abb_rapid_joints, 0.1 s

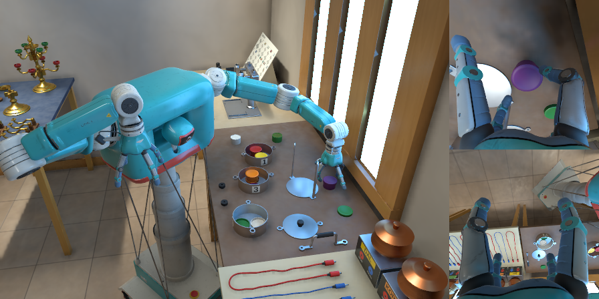R joints 91 86 -49 124 123 -107 -24, 314 -301 1162, 0 0 -100, 0 100 0, 126, tips 0 -73 123, 72 0 123, 0 72 123, -72 0 123. L joints 54 57 -52 70 -104 84 84, 536 422 834, 0 1 -100, 44 90 1, 66, tips 0 40 123, 94 0 111, 0 -40 123, -96 0 108. Torso joints 439. Base. Camera 1061 -754 1761, -58 61 -54, 74 67 -3
T_ROB_R: MoveAbsJ [91.1,85.9,-49.5,123.7,123.3,-106.9,-23.6], vmax, fine, tool0;
T_ROB_R: g_MoveTo 126.1;
T_ROB_R: Set_thumb [0.0,-72.6,123.2];
T_ROB_R: Set_index [72.4,0.0,123.3];
T_ROB_R: Set_middle [0.0,72.4,123.3];
T_ROB_R: Set_ring [-72.4,0.0,123.3];
T_ROB_L: MoveAbsJ [54.0,56.9,-52.1,70.0,-104.4,84.5,84.2], vmax, fine, tool0;
T_ROB_L: g_MoveTo 66.4;
T_ROB_L: Set_thumb [0.0,39.9,123.1];
T_ROB_L: Set_index [93.8,0.0,110.7];
T_ROB_L: Set_middle [0.0,-40.0,122.6];
T_ROB_L: Set_ring [-96.2,0.0,108.4];
Set_torso [438.7];
Set_base [0.0,0.0,0.0];

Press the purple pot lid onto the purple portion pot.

T_ROB_R: MoveAbsJ [91.2,85.8,-49.5,123.7,123.3,-106.9,-23.6], vmax, fine, tool0;
T_ROB_L: MoveAbsJ [53.3,57.2,-52.2,75.6,-104.8,85.2,89.3], vmax, fine, tool0;
T_ROB_L: g_MoveTo 67.2;
T_ROB_L: Set_thumb [0.0,40.1,123.1];
T_ROB_L: Set_index [96.2,0.0,108.5];
T_ROB_L: Set_middle [0.0,-40.2,122.6];
T_ROB_L: Set_ring [-96.6,0.0,108.1];
